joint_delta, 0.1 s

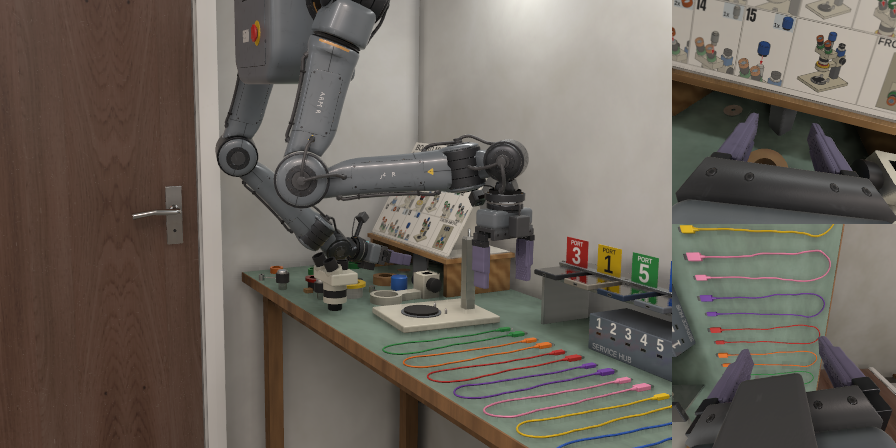R joints -22 -4 20 122 21 -101 35, 270 -380 194, 0 0 -100, -96 -27 0, 94. L joints -21 13 -4 72 18 20 -157, 403 397 72, 94 21 -26, 22 -98 0, 70. Torso joints 650. Base. Camera -492 -1664 528, 33 93 -16, 94 -33 0

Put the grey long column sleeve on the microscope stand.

R500500501500500499500500 L573512476422504499521500 B500500500
